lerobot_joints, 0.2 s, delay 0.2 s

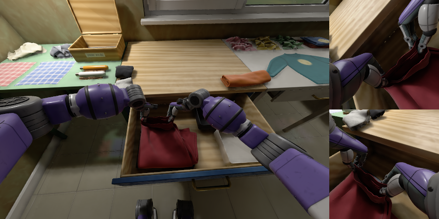R joints 70 28 -52 86 60 -62 32, 514 -25 694, -40 37 -84, 90 32 -29, 0, tips 14 38 125, 24 50 126, 3 51 126, -12 46 120. L joints 97 35 -91 94 51 -69 58, 513 105 693, -32 10 -94, -93 13 33, 0, tips 13 -38 124, 17 -53 126, 4 -55 125, -12 -47 122. Torso joints 344. Base. Head 0 53. Camera 184 0 1216, 61 0 -79, 0 -100 0
{"right_j1.pos": 70.2, "right_j2.pos": 28.1, "right_j3.pos": -52.4, "right_j4.pos": 85.5, "right_j5.pos": 60.2, "right_j6.pos": -62.2, "right_j7.pos": 31.8, "right_grip.pos": 0, "right_thumb_x.pos": 14.5, "right_thumb_y.pos": 38.5, "right_thumb_z.pos": 124.8, "right_index_x.pos": 24.2, "right_index_y.pos": 50.0, "right_index_z.pos": 125.6, "right_middle_x.pos": 3.5, "right_middle_y.pos": 51.4, "right_middle_z.pos": 126.5, "right_ring_x.pos": -12.3, "right_ring_y.pos": 46.4, "right_ring_z.pos": 120.1, "left_j1.pos": 97.1, "left_j2.pos": 34.8, "left_j3.pos": -91.4, "left_j4.pos": 94.1, "left_j5.pos": 50.8, "left_j6.pos": -68.8, "left_j7.pos": 58.3, "left_grip.pos": 0, "left_thumb_x.pos": 12.6, "left_thumb_y.pos": -38.4, "left_thumb_z.pos": 124.4, "left_index_x.pos": 16.7, "left_index_y.pos": -53.0, "left_index_z.pos": 125.8, "left_middle_x.pos": 4.2, "left_middle_y.pos": -54.6, "left_middle_z.pos": 125.2, "left_ring_x.pos": -12.2, "left_ring_y.pos": -46.9, "left_ring_z.pos": 121.5, "t1.pos": 344.3, "forward.pos": 0.0, "left.pos": 0.0, "turn_left.pos": 0.0, "pan.pos": 0.0, "tilt.pos": 52.6}

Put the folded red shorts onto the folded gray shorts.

{"right_j1.pos": 69.8, "right_j2.pos": 25.6, "right_j3.pos": -52.7, "right_j4.pos": 78.8, "right_j5.pos": 61.1, "right_j6.pos": -59.7, "right_j7.pos": 27.3, "right_grip.pos": 0, "right_thumb_x.pos": 18.1, "right_thumb_y.pos": 64.4, "right_thumb_z.pos": 113.9, "right_index_x.pos": 19.1, "right_index_y.pos": 35.6, "right_index_z.pos": 118.7, "right_middle_x.pos": 4.1, "right_middle_y.pos": 42.6, "right_middle_z.pos": 121.7, "right_ring_x.pos": -11.8, "right_ring_y.pos": 45.7, "right_ring_z.pos": 120.0, "left_j1.pos": 94.7, "left_j2.pos": 32.9, "left_j3.pos": -91.6, "left_j4.pos": 89.0, "left_j5.pos": 49.9, "left_j6.pos": -65.7, "left_j7.pos": 56.5, "left_grip.pos": 0, "left_thumb_x.pos": 17.3, "left_thumb_y.pos": -62.8, "left_thumb_z.pos": 114.1, "left_index_x.pos": 19.2, "left_index_y.pos": -36.8, "left_index_z.pos": 119.1, "left_middle_x.pos": 4.2, "left_middle_y.pos": -48.4, "left_middle_z.pos": 121.7, "left_ring_x.pos": -12.2, "left_ring_y.pos": -46.7, "left_ring_z.pos": 121.4, "t1.pos": 344.3, "forward.pos": 0.3, "left.pos": 0.0, "turn_left.pos": 0.0, "pan.pos": 0.0, "tilt.pos": 52.6}
